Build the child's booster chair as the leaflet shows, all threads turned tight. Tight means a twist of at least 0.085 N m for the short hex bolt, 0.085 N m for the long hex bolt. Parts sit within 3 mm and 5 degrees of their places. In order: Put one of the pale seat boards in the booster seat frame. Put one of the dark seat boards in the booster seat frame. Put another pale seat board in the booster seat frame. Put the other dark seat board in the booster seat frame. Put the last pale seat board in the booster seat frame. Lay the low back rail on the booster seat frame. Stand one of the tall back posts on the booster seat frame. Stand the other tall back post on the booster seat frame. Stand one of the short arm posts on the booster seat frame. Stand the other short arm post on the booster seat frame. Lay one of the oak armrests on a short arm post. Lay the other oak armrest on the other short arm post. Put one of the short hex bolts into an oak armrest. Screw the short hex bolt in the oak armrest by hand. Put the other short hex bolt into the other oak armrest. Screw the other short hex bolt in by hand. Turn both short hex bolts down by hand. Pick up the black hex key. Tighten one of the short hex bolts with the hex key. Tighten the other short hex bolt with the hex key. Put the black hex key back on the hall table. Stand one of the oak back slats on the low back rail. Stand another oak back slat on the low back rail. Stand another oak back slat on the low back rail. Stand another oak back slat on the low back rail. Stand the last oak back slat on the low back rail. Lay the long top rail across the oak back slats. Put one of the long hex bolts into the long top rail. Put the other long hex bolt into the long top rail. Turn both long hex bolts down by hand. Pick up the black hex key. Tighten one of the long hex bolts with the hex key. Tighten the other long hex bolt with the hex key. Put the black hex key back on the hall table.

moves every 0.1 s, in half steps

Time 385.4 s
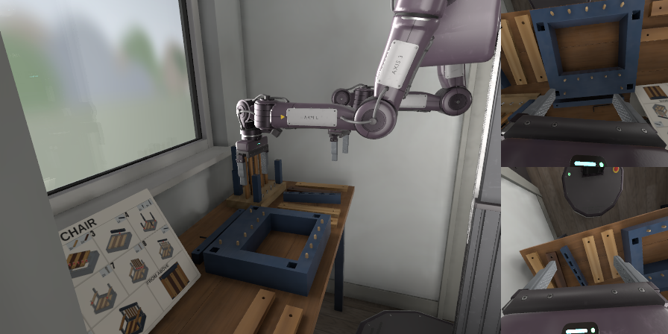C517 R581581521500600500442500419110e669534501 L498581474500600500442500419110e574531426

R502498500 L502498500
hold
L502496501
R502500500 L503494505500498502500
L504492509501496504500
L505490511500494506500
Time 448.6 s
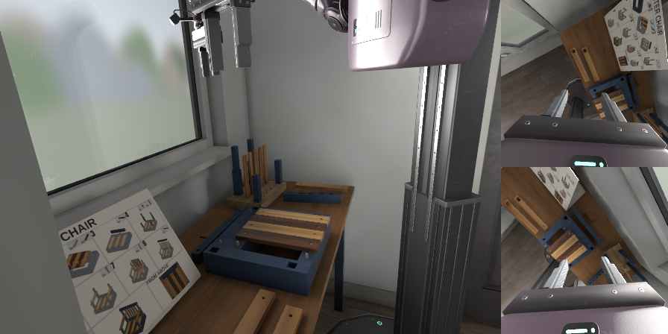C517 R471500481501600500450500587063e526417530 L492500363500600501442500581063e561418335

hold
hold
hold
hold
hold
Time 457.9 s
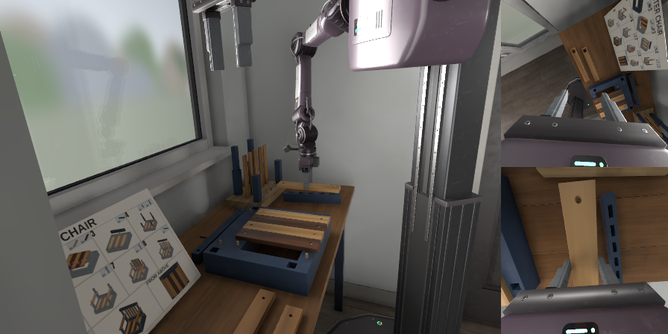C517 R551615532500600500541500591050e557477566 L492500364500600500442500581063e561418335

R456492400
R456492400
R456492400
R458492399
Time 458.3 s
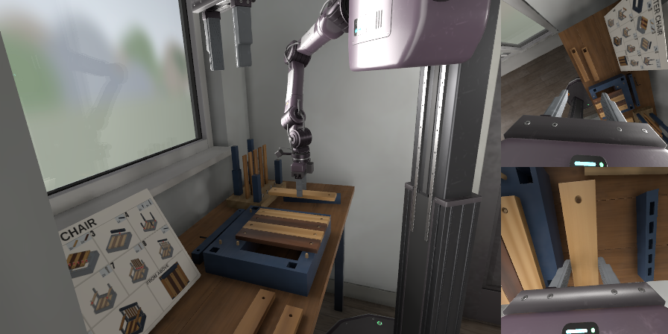C517 R541613510500600500541500591050e549486561 L492500364500600500442500581063e561418335

R458492399
R458492401
R456492402
R458492401
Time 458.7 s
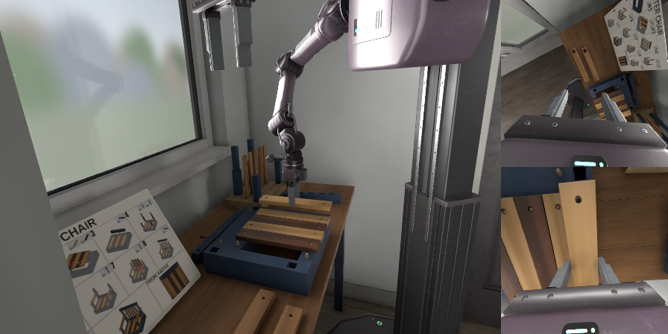C517 R532612491500600500541500591050e540496549 L492500364500600500442500581063e561418335

R456490400e450538426
R456490402500502500500e453534419
R456492402e458530416
R458492401
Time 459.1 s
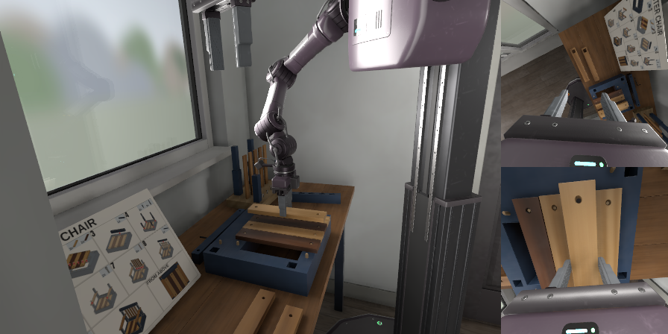C517 R520610466500600500542500591050e530504532 L492500364500600500442500581063e561418335

R458492401
R458492401
R459492403499500502500
R461502411
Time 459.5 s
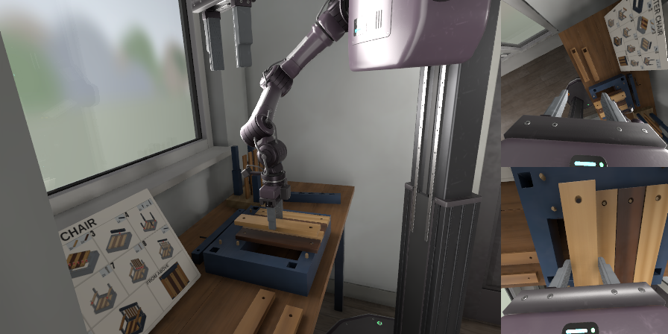C517 R510609444500600500542500591050e523508511 L492500363500600501442500581063e561418335

R467514426
R480528455
R494536485
R500524502
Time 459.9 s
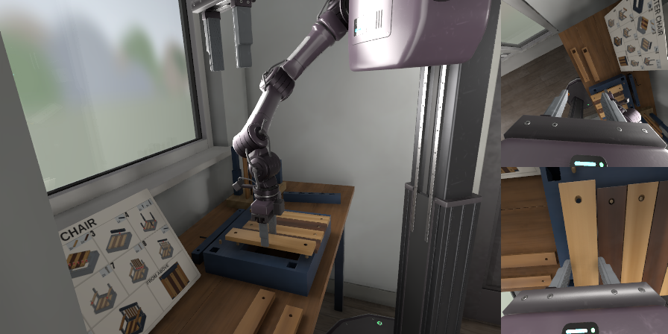C517 R505614433500600500542500591050e523510498 L492500363500600501442499581063e561418335

hold
R501498506
hold
hold
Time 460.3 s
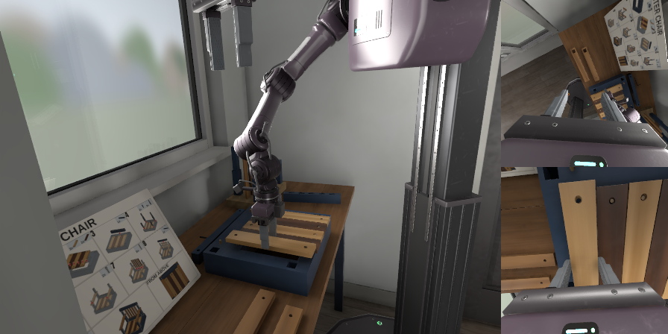C517 R505616433499600500542500591050e524511498 L492500363500600501442499581063e561418335

hold
hold
R500498502
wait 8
R503500503
